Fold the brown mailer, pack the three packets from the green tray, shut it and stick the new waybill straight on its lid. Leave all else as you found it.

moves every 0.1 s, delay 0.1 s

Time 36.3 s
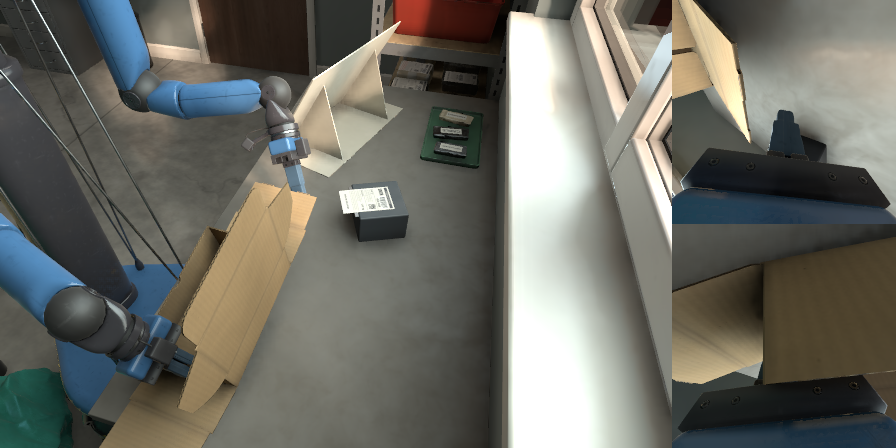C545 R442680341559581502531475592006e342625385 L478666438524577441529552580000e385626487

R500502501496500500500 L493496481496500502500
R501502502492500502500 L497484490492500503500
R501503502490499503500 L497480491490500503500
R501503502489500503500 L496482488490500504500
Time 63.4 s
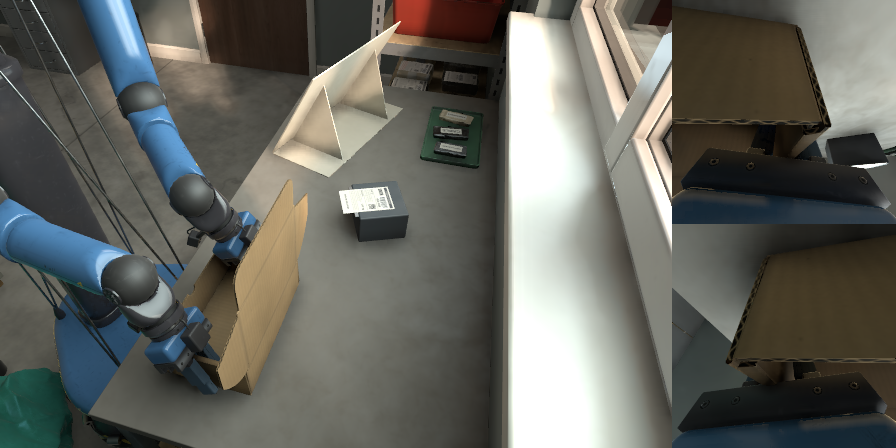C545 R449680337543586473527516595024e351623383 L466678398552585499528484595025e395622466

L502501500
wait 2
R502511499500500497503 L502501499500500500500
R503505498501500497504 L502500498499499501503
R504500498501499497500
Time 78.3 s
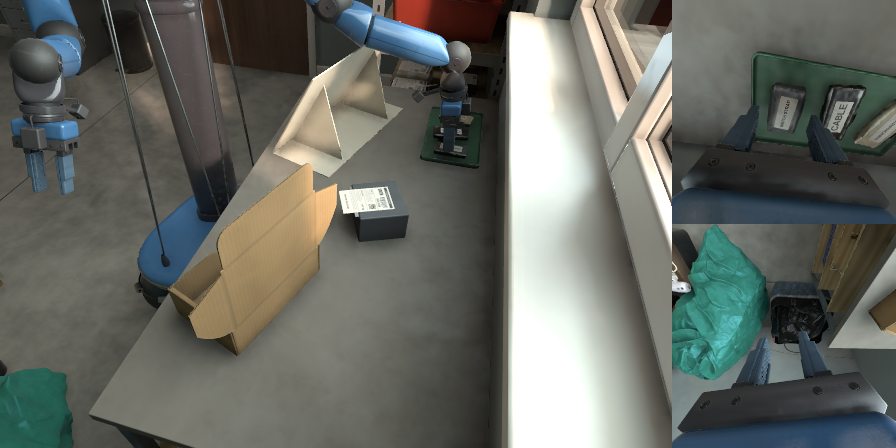C545 R364638412492590458600507495040e338606508 L577675508513599497528499596067e496587522

L499513501500500500484
L500507500
L499504500
hold
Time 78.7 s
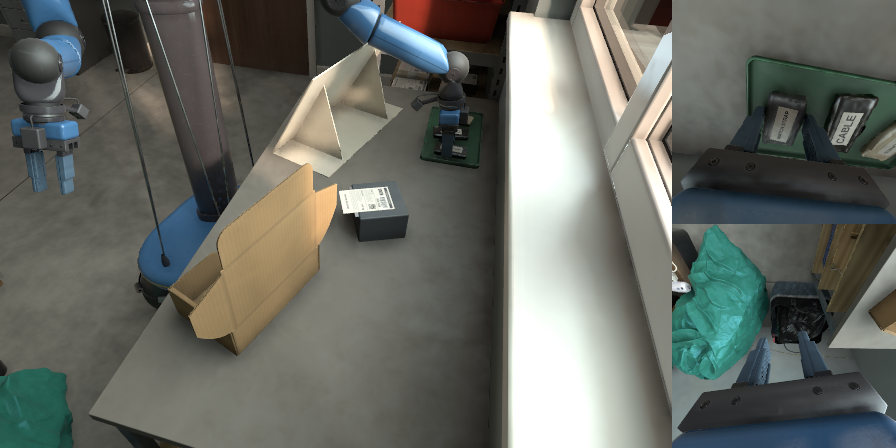C545 R364638412492590458600507495040e338606508 L577680508512599497528500596054e501583521

hold
L498490498
L497476495500501501500
L497467493500503500500
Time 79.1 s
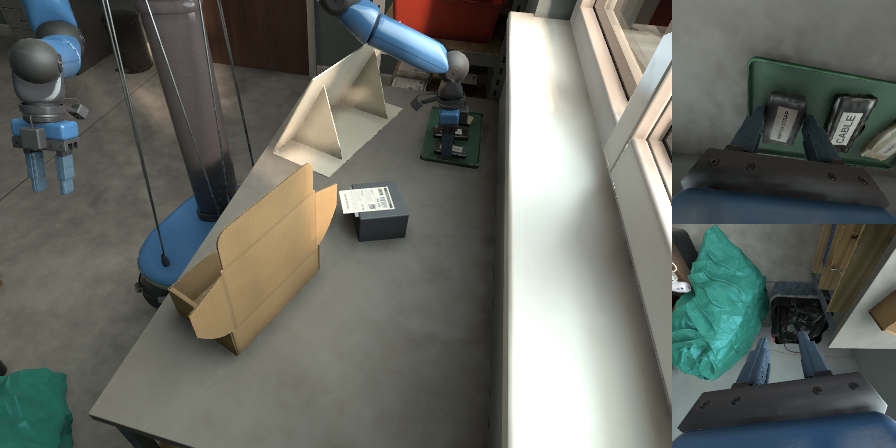C545 R364638412492590458600507495040e338606508 L576677507512599497528500596054e496587521

L492463484501507501500
L486462474501511501500
L481465467500513501500
L478469465500514502500
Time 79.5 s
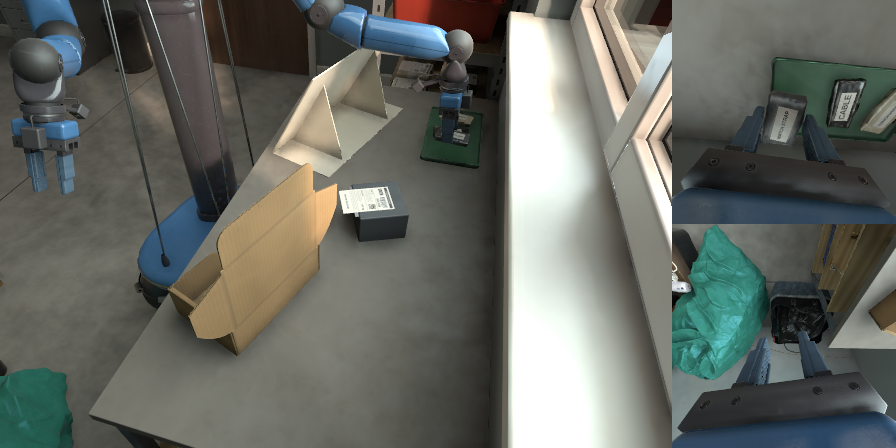C545 R364638412492590458600507495040e338606508 L572661499511599496540499592054e487593519

L475472464501515502500
L472475464501516502500
L468478465501517502500
L464481467501517501500
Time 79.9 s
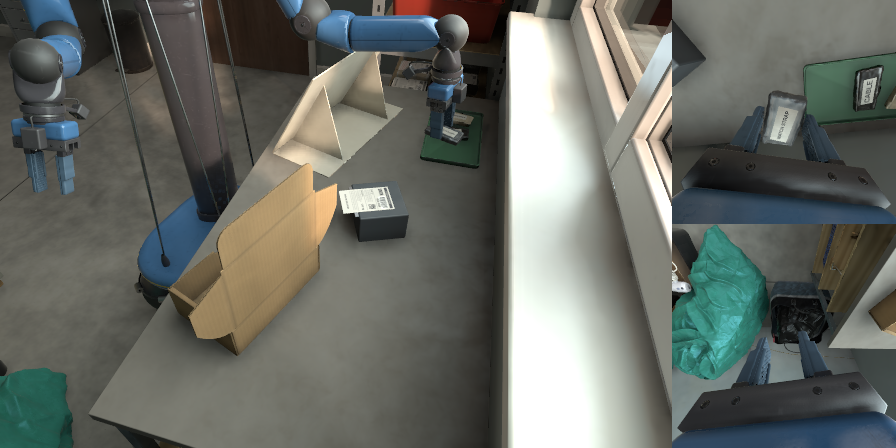C545 R364638412492590458600507495040e338606507 L562650485508600495557499582054e482595515

L462484468500517501500
L461486469500517501500
L460489470501518501500
L460491471501518501500
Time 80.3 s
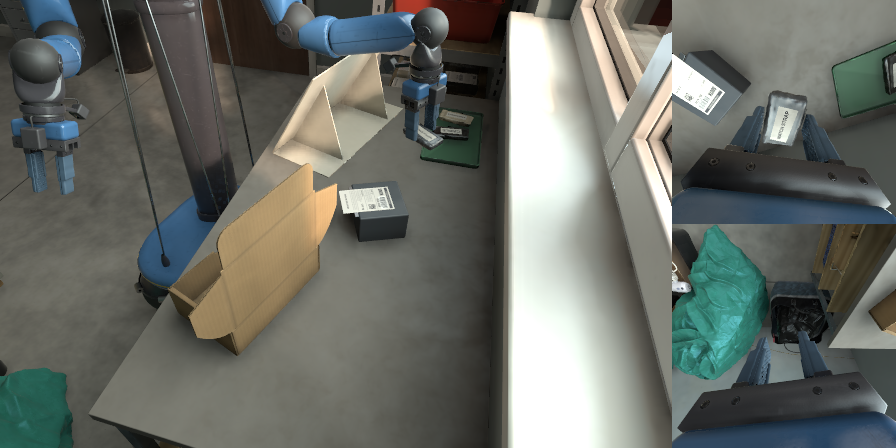C545 R364638412492590458600507495040e338606508 L546643470506600495577499564054e474599512

L460492472500518501500
L459494474500518501500
L459496474500517501500
L459497474500517501500
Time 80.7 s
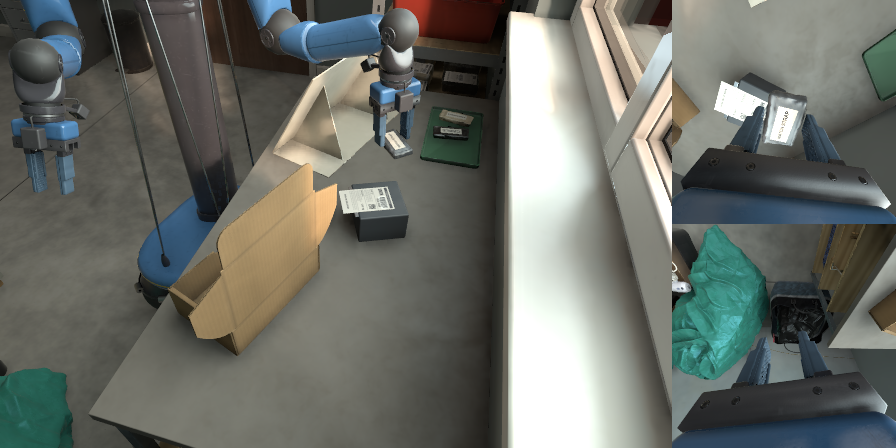C545 R364638412492590458600507495040e338606507 L528639458504600494592499540054e465601510

L459498474500518500500
L459501475499518500500
L459503474499518501500
L459504472499517501500
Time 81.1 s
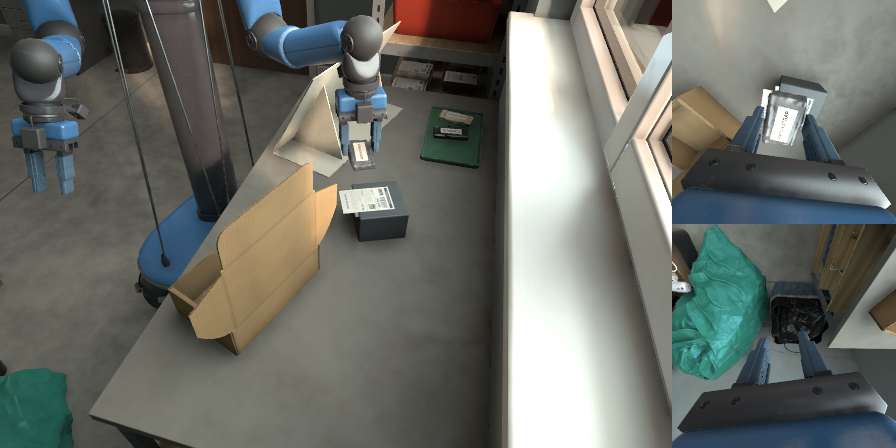C545 R364638412492590458600507495040e338606508 L507639444502600494599499510054e457603508

L459506470499517500500
L460507468499518500500
L462507466499517501500
L464507465498516501500
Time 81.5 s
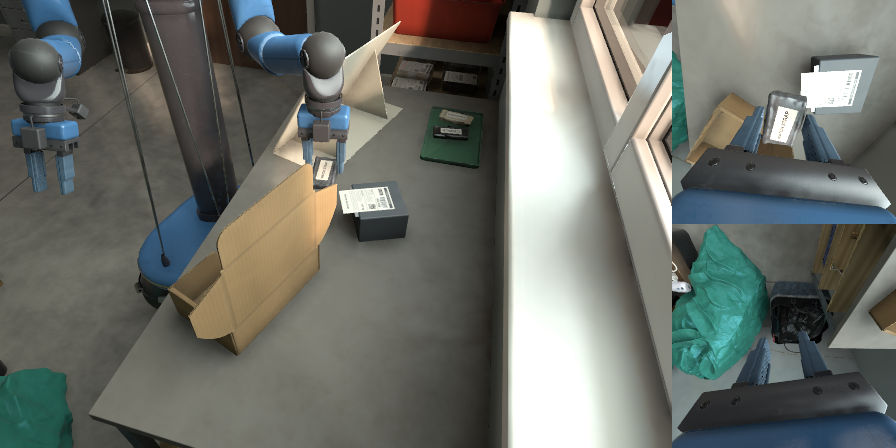C545 R364638412492590458600507495040e338606508 L491642433500600493599499486054e454602505

L466509463498516501500
L467510462498516501500
L469512462498515501500
L471516462498514501500
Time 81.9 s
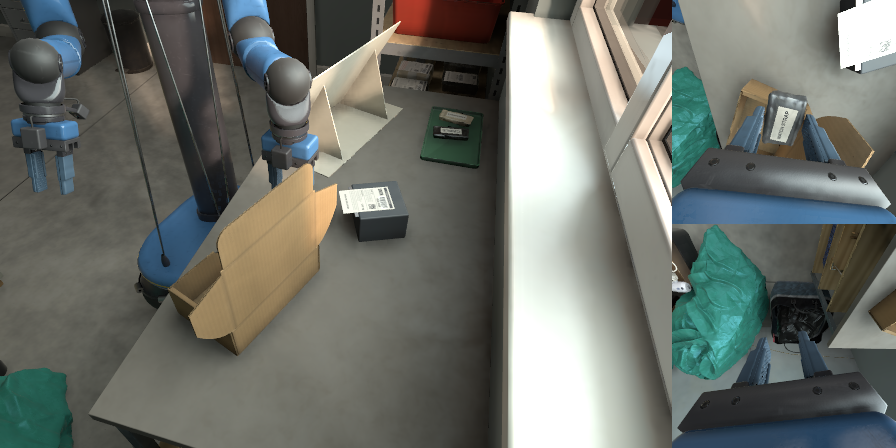C545 R364638412492590458600507495040e338606508 L475646416497600491592500462054e451600496

L473522464498512501500
L477528468498511500500
L484537476499507500500
L490544485
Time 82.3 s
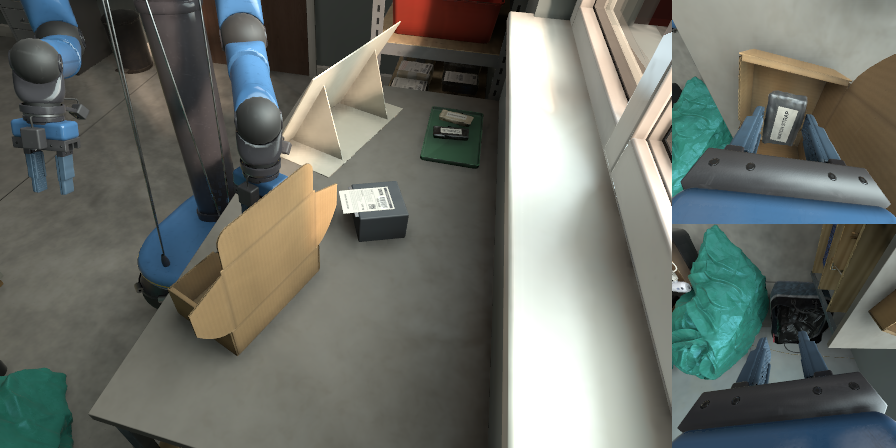C545 R364638412492590458600507495040e338606508 L462658399494599490582500443054e449592481

L496543493
L500537498
L501528500
L501519501499500500515
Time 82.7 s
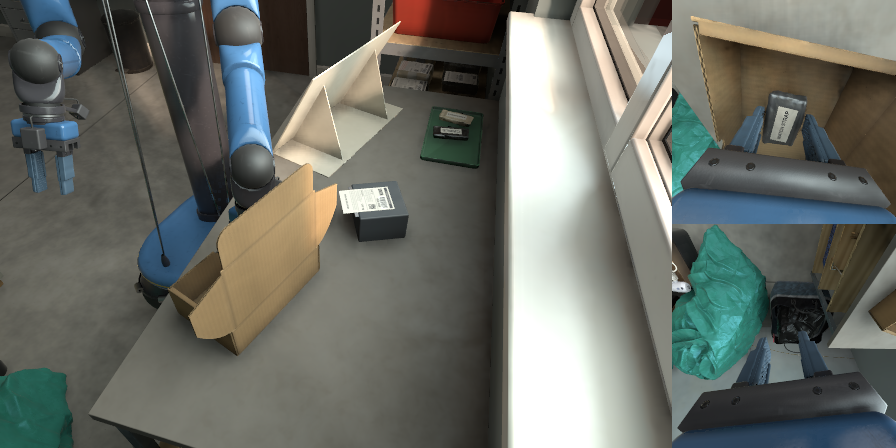C545 R364638412492590458600507495040e338606508 L460676396493599491582500443054e450586473

L501509501
hold
hold
hold
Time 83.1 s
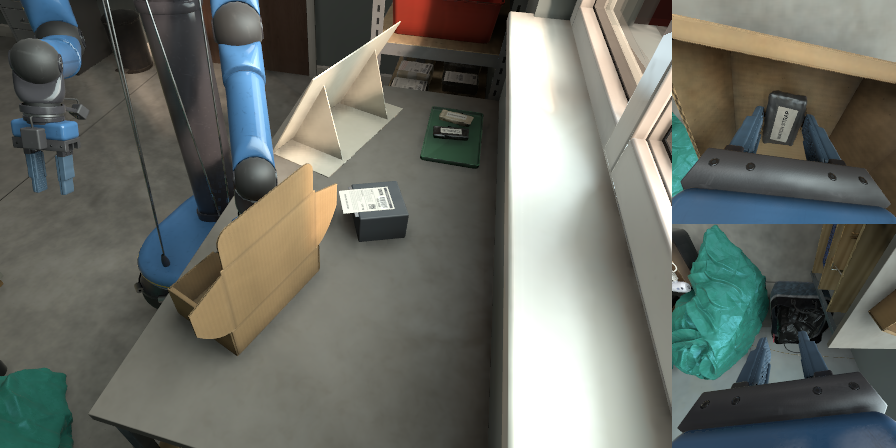C545 R364638412492590458600507495040e338606508 L460680396493599490582499443061e450585472

hold
hold
hold
L501482500
L501465500
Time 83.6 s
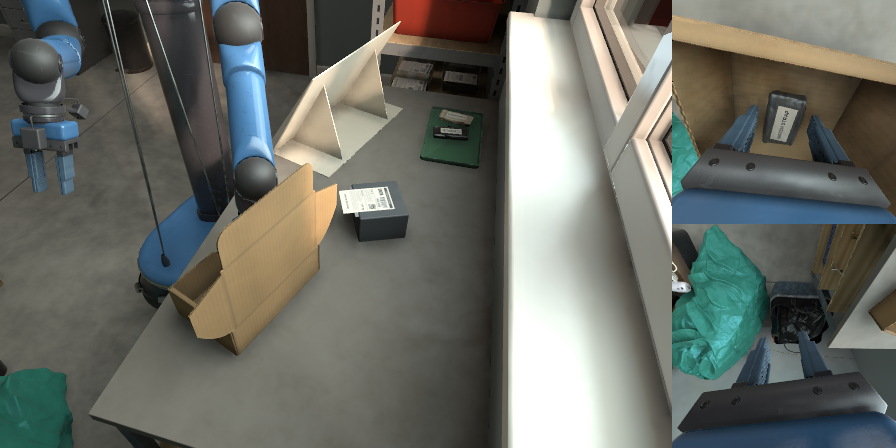C545 R364638412492590458600507495040e338606508 L460677396493599490582499443069e450587474

L503457505500499500500
L507454511501497500500
L513456519501494500500
L521463528500490499500
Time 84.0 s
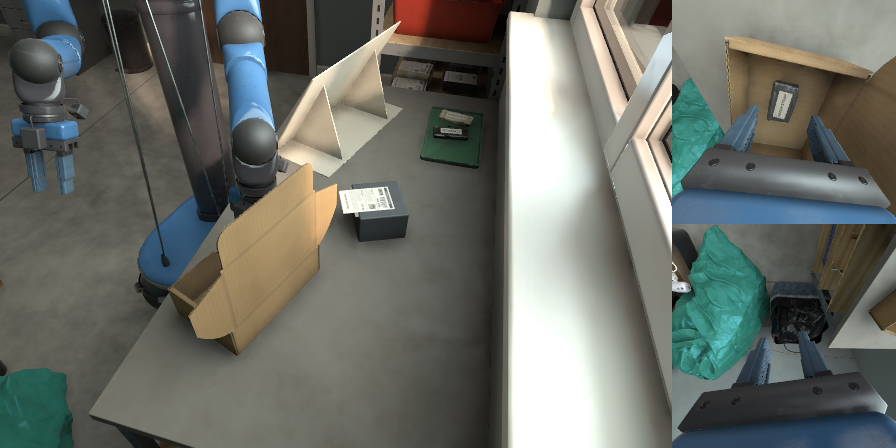C545 R364638412492590458600507495040e338606507 L462659399494599490584499445069e449592482

L527472535501487499500
L530479539501486500500
L532483541501485500500
L533486541501484500500
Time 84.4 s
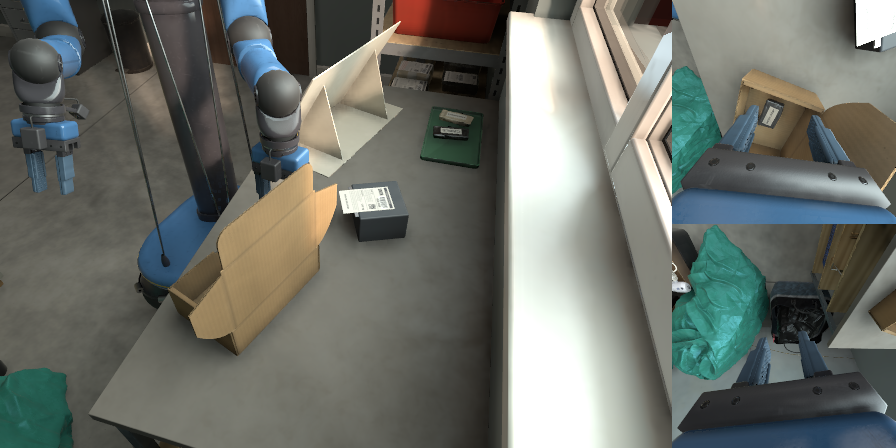C545 R364638412492590458600507495040e338606507 L476647417497599489594499465069e451600498

L534488540501484500503
L536489540501483499500
L537490539500483499500
L538492538500482500500
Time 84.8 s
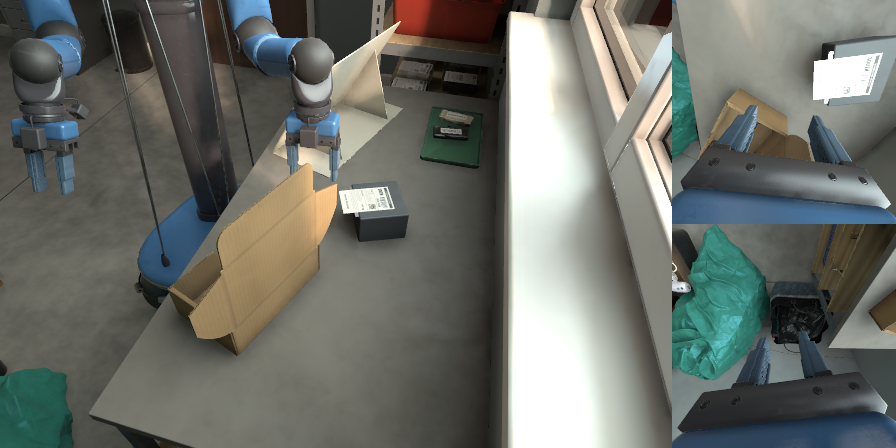C545 R364638412492590458600507495040e338606508 L490642432500599489599498487072e452603506

L539493537501482500500
L540493536501482499500
L540494535500482499500
L540495535500481499500
